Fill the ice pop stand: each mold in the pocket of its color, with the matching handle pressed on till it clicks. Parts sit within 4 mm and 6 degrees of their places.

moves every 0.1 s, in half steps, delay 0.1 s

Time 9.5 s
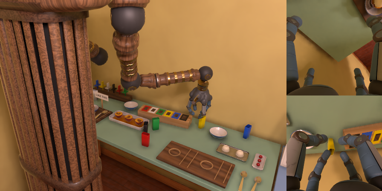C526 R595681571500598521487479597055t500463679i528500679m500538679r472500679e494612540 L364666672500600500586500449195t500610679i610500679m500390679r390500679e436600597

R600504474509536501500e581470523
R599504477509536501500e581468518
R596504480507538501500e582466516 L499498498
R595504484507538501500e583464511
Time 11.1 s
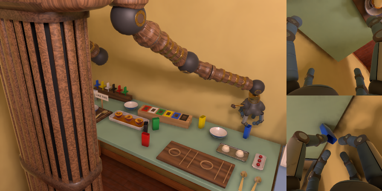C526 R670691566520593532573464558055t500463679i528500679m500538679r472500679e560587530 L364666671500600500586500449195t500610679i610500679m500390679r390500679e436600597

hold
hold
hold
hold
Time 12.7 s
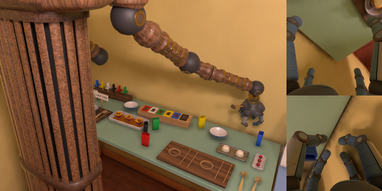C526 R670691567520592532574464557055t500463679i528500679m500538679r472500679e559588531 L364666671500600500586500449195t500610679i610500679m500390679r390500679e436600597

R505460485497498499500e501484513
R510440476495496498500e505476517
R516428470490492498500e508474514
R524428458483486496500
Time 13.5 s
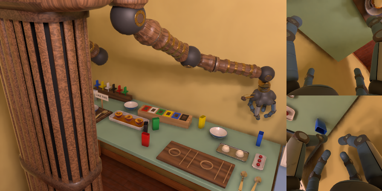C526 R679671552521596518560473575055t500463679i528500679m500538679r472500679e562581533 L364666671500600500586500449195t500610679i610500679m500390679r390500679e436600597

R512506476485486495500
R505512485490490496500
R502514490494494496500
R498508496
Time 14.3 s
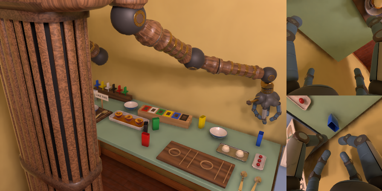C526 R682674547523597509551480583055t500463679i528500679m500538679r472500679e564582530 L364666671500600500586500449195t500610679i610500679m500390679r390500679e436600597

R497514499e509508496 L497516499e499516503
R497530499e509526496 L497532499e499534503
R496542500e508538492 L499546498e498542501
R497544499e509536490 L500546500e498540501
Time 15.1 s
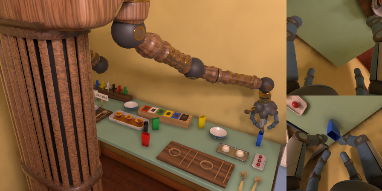C526 R682690547523597509551480583055t500463679i528500679m500538679r472500679e565597529 L364682671500600500586500449195t500610679i610500679m500390679r390500679e436615596

R497516499e504526500 L497520499e502528506
Re504510500
hold
hold
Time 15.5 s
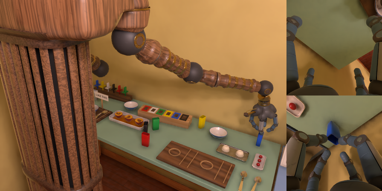C526 R682692548523597510551479583055t500463679i528500679m500538679r472500679e564600530 L364684672500600500586500449195t500610679i610500679m500390679r390500679e436619597

hold
hold
R496528500
R494552500
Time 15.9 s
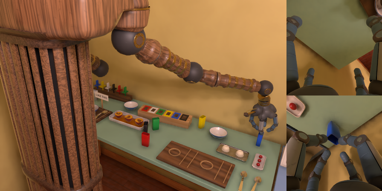C526 R682695548523597509551480583055t500463679i528500679m500538679r472500679e565601529 L364684671500600500586500449195t500610679i610500679m500390679r390500679e436619597

R495546498
R497526499
R495510498500502500500
hold
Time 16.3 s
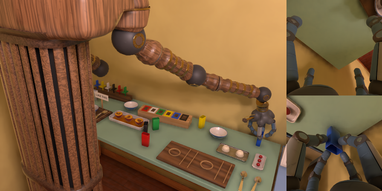C526 R682703547523597509552480583055t500463679i528500679m500538679r472500679e567602525 L364684671500600500586500449195t500610679i610500679m500390679r390500679e436619597

L497500499
hold
Rt500504500i496500500m500497500r504500500
Rt500506500i494500500m500495500r506500500
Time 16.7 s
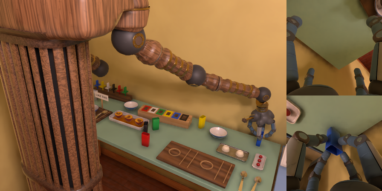C526 R682703548523597509552480583054t500463679i527500679m500537679r473500679e567602525 L364684671500600500586500449195t500610679i610500679m500390679r390500679e436619596

Rt500506500i494500500m500495500r506500500
Rt500506500i494500500m500494500r506500500
Rt500506499i493500499m500494499r506500499
Rt500500499i499500499m500499499r507500499
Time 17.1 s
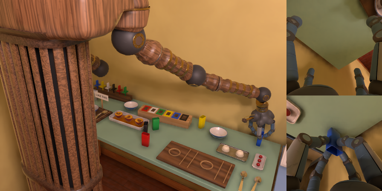C526 R682703548523597509552480583044t500469680i522500680m500533680r479500680e567602525 L364684671500600500586500449195t500610679i610500679m500390679r390500679e436619596

Rt500505497i492500495m500492496r508500496
Rt500510495i485500492m500485493r514500492
Rt500511496
Rt500510496m500487495r512500493
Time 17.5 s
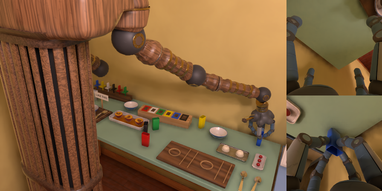C526 R682703548523597509552480583042t500470679i521500679m500531679r481500679e567602525 L364684671500600500586500449195t500610679i610500679m500390679r390500679e436619596

hold
hold
R497478499
R496456500
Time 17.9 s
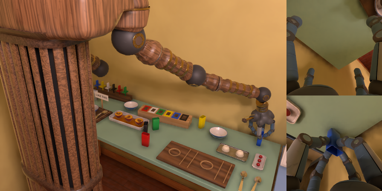C526 R682701548523597509552480583042t500470679i521500679m500531679r481500679e566602526 L364684671500600500586500449195t500610679i610500679m500390679r390500679e436619596

R483436505500498500500
R466428512i484499492m500486494r513500493e459494554
R445430525t500511495i483499491m500484493r515500492e440500564
R427438537500498500500t500512494i481499489m500482492r517500490e425510566
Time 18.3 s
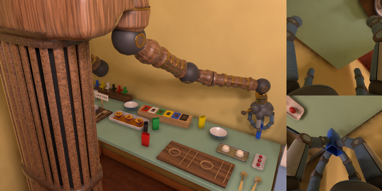C526 R675687551523597510551479583041t500470679i521500679m500531679r481500679e556602538 L364684671500600500586500449195t500610679i610500679m500390679r390500679e436619596

R414450544498496501500t500513494i480500489r518500490e418516558
R409460546e417516550
R407468547499498503500r517500490e416514543
R404476546499496503500e416514537
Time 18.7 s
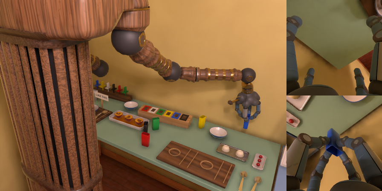C526 R656677561523597510550479584041t500471679i521500679m500531679r481500679e535607550 L364684672500600500586500449195t500610679i610500679m500390679r390500679e436619596

R404480546e417514530
R405482548498496501500e417514524
R405488548e417512519
R403492549499498503500e420512516
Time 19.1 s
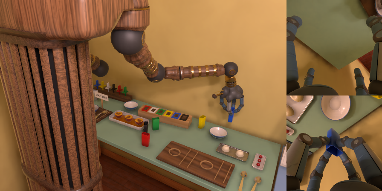C526 R635674572523597510547479586041t500471679i521500679m500531679r481500679e514611556 L364684672500600500586500449195t500610679i610500679m500390679r390500679e436619596

R403492549501496502500e420510511
R405496548e421510507
R405498548499496503500e424508504
R405500548e426508500
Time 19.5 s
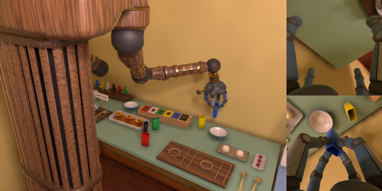C526 R614673583523597511545479587041t500471679i521500679m500531679r481500679e495614557 L364685672500600500586500449195t500610679i610500679m500390679r390500679e436619596

R405502548499496503500e425506496
R404506546t500511495i483499491m501485494r514500492e428506493
R406508545500498500500t500512494i481499489m501483492r516500491e430504492
R407512547500496500500t500511495i483499491m501485494r515500492e433504489
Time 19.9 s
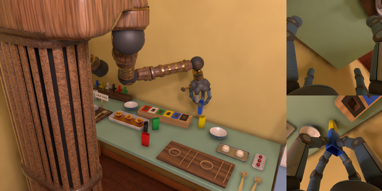C526 R592674594523597511543479588041t500470679i521500679m500531679r481500679e477616555 L364685672500600500586500449195t500610679i610500679m500390679r390500679e436619596

R407514547t500509496i485499492m501487495r512500494e440502486
R411518546499496503500e444502484
R417524541e453504485
R426530535501498502500t500510496m501486494r513500493e459504485
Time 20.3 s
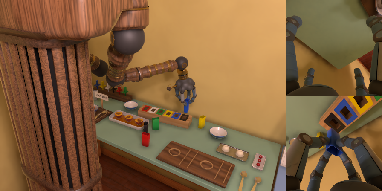C526 R572678605522597511541480589041t500470679i521500679m500531679r481500679e463617551 L364685672500600500586500449195t500610679i610500679m500390679r390500679e436619596

R441532529
R456534520501498502500
R476532510
R491524504
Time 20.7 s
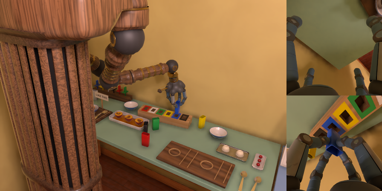C526 R562686610521597512540480589041t500470679i521500679m500531679r481500679e457619547 L364685672500600500586500449195t500610679i610500679m500390679r390500679e436619596

R497512499t500511495i483499491r514500493
hold
hold
hold
hold
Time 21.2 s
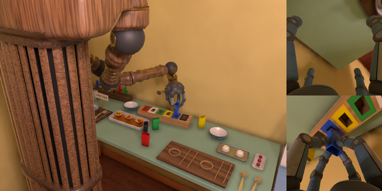C526 R561688610521597512540480589041t500470679i521500679m500531679r481500679e458620546 L364685672500600500586500449195t500610679i610500679m500390679r390500679e436619596

hold
R503500497
hold
R503498497
hold
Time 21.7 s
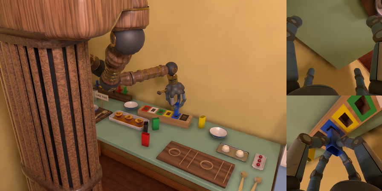C526 R562688610521597512540480589041t500470679i521500679m500531679r481500679e458620547 L364685672500600500586500449195t500610679i610500679m500390679r390500679e436619596

hold
hold
R501500497500500504500
R503502497497498508500
R505504496497498508500
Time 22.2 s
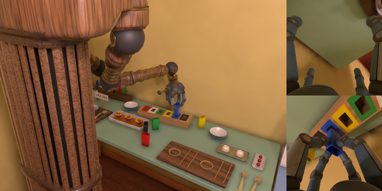C526 R562688610519598512540482590041t500470679i521500679m500531679r481500679e460619548 L364685672500600500586500449195t500610679i610500679m500390679r390500679e436619596

R503504497
R500506496
R500508496
R501510497
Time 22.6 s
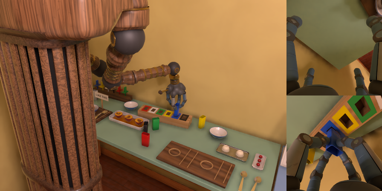C526 R562689610516598510540484590041t500470679i521500679m500531679r481500679e461619548 L364685672500600500586500449195t500610679i610500679m500390679r390500679e436619596

R501510497
R501510497
R501510497
R501510497e504496505
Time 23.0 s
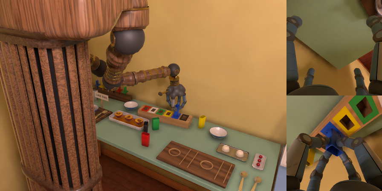C526 R562692610516598510540484590041t500470679i521500679m500531679r481500679e462620548 L364685672500600500586500449195t500610679i610500679m500390679r390500679e436619596

R499508498
R499508498
R500510496
R500510496
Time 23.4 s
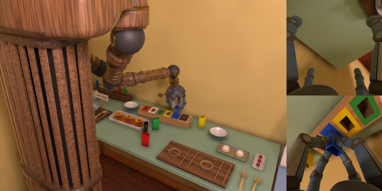C526 R562694610516598510540484590041t500470679i521500679m500531679r481500679e462620548 L364685672500600500586500449195t500610679i610500679m500390679r390500679e436619596

R501510497
R501510497
R501510497
R498510496
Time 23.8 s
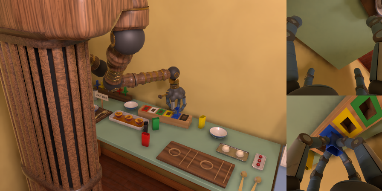C526 R562697610516598511540484590041t500470679i521500679m500531679r481500679e462621547 L364685672500600500586500449195t500610679i610500679m500390679r390500679e436619596

R498508496
R501508497
R501510497
R501510497
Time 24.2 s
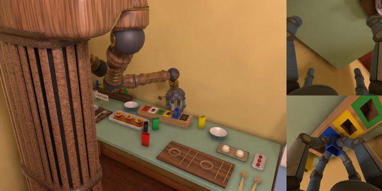C526 R562699610516598510540484590041t500470679i521500679m500531679r481500679e463621547 L364685672500600500586500449195t500610679i610500679m500390679r390500679e436619596

R501506497
hold
hold
Rt500496499i503500500m500503500r497500500
hold
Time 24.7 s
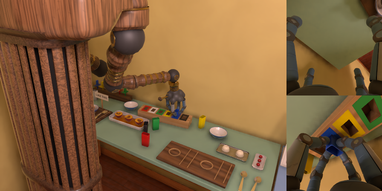C526 R562701610516598511540484590041t500470679i521500679m500531679r481500679e463622546 L364685672500600500586500449195t500610679i610500679m500390679r390500679e436619596

Rt500496499i503500500m500503500r497500500
Rt500494500i503500500m500503500r497500500
Ri503500500m500503500r497500500
Rt500498501r497500500
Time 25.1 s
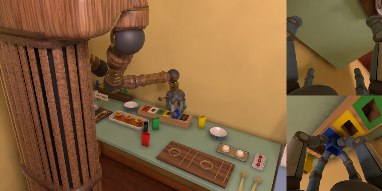C526 R562701610516598511540484590052t500463678i525500679m500535679r477500679e463622546 L364685672500600500586500449195t500610679i610500679m500390679r390500679e436619596

Ri502500500r496500500
Rr497500500
hold
hold
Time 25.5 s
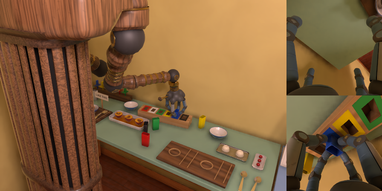C526 R562701610516598511540484590054t500463679i527500679m500537679r473500679e463622546 L364685672500600500586500449195t500610679i610500679m500390679r390500679e436619596

R498478496
R502456495500502500500
R523446488499506503500e514474529
R548448480498512505500e537466543
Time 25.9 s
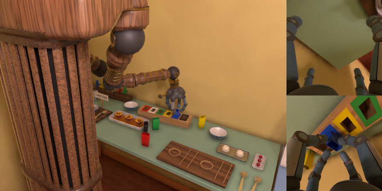C526 R564693609516598510542484589054t500463679i527500679m500537679r473500679e463619549 L364685672500600500586500449195t500610679i610500679m500390679r390500679e436619596

R571460473498520510500e563466548
R589476465496524512500e586466546
R597488462495526513500e599466541
R594496461496526510500e604468533
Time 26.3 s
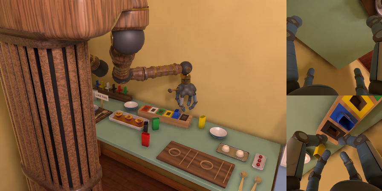C526 R582687602509600505558491581054t500463679i527500679m500537679r473500679e480612559 L364685672500600500586500449195t500610679i610500679m500390679r390500679e436619596

R589502463496524510500
R579508465498522510500
R566518471499518507500
R549522477498514505500
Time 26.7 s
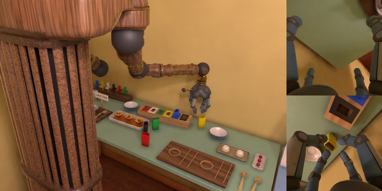C526 R600690595501600501571499570054t500463679i527500679m500537679r473500679e500607561 L364685672500600500586500449195t500610679i610500679m500390679r390500679e436619597

R531522485499510503500
R514520492
R503510497
hold
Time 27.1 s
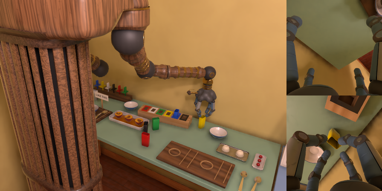C526 R604694593500600500574500567054t500463679i527500679m500537679r473500679e506607560 L364685672500600500586500449195t500610679i610500679m500390679r390500679e436619596

hold
hold
R501518497
R501534497500498500500e515504494
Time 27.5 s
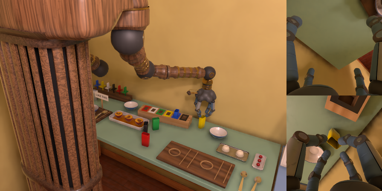C526 R604695594500600500574500567054t500463679i527500679m500537679r473500679e506608560 L364685672500600500586500449195t500610679i610500679m500390679r390500679e436619596

R500534496
R499522498
hold
R499502498
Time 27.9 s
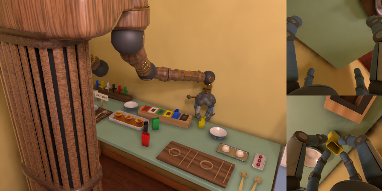C526 R604701593500600500574500568054t500463679i527500679m500537679r473500679e508609559 L364685672500600500586500449195t500610679i610500679m500390679r390500679e436619596

hold
hold
R499498498t500503500i496500499m500498500r503500500
Rt500505500i494500499m500496500r505500500
Rt500505500i494500500m500496500r505500500
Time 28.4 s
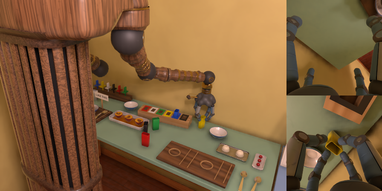C526 R604701593500600500574500568052t500464679i525500679m500536679r474500679e508609559 L364685672500600500586500449195t500610679i610500679m500390679r390500679e436619596

Rt500505500i495500500m500495500r505500500
Rt500505500i495500500m500495500r505500500
Rt500501500i499500500m500495500r506500500
Rt500503498i495500497m500496498r505500497
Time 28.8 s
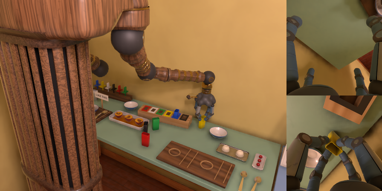C526 R604701593500600500574500568043t500469680i521500680m500532679r478500680e507609559 L364685672500600500586500449195t500610679i610500679m500390679r390500679e436619596

Rt500508496i488500493m500489495r511500493
Rt500512494i483500490m499485492r515500490
Rt500511495i484500492
R498488496i484500492
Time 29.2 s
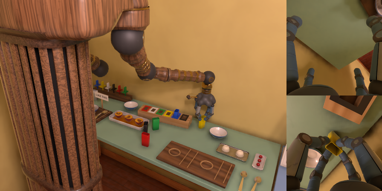C526 R604701593500600500574500568040t500470678i520500678m500530678r480500678e508609559 L364685672500600500586500449195t500610679i610500679m500390679r390500679e436619596

R498468496r515500492
R499456498t500511495i484500491m500485493
R501452497r516500492
R496446500i483500491e495478515
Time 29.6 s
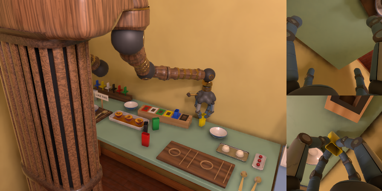C526 R604694593500600500574500568040t500470678i520500678m500530678r480500678e505607560 L364685672500600500586500449195t500610679i610500679m500390679r390500679e436619596

R484432504500496500500t500512495m500484493r517500491e484474520
R462424513500492500500e467478520
R438426523498488501500e449482519
R420440531498484501500e436488513
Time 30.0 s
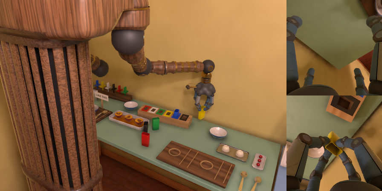C526 R598679596500600501571499571040t500470679i520500679m500530678r480500678e496603565 L364685672500600500586500449195t500610679i610500679m500390679r390500679e436619596

R409458538498482501500e431492505
R402474541498480501500e428498499
R399486539499478503500e430502494
R401496539501480502500e433504491
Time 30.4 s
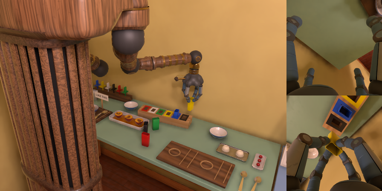C526 R577671605501600500560499580040t500470679i520500679m500530678r480500678e478603564 L364685672500600500586500449195t500610679i610500679m500390679r390500679e436619596

R401506539501480502500e438506487
R407522536498480501500e447510483
R418536532498482501500e458514483
R440544523501488502500
